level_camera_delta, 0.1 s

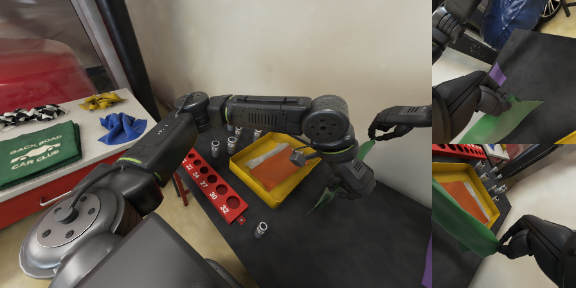R 456 270 310, 26 94 21, -63 0 78, 0, tips 12 33 104, 14 46 105, 6 38 54, -9 36 48, -18 35 44. L 287 323 170, 21 96 16, -63 0 78, 0, tips 12 -31 104, 14 -44 104, 6 -38 53, -9 -36 47, -18 -35 42. Base. Head 36 44. Camera 515, 0 69 72, 100 0 0

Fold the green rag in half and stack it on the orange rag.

R498524504t500504499i501494498m500500500r500500500l500500500 L499524502500500500501t502488496i502512495m500500500r500500500l500500500 B500500500
